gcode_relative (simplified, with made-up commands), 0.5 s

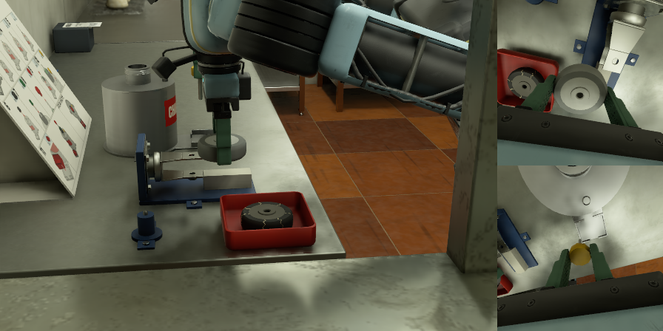R 538 -251 153, 1 0 -100, 8 -100 0, 31. L 476 1 91, -1 1 -100, 16 -99 -1, 74. Camera 374 1003 451, 6 -93 -36, -100 -6 -1

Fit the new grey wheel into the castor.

T1 G91 G1 X0.0 Y0.0 Z0.0 A0.0 B0.0 C0.0 S0.8
T2 G91 G1 X-13.6 Y-40.8 Z-36.1 A0.0 B0.0 C0.0 S64.5
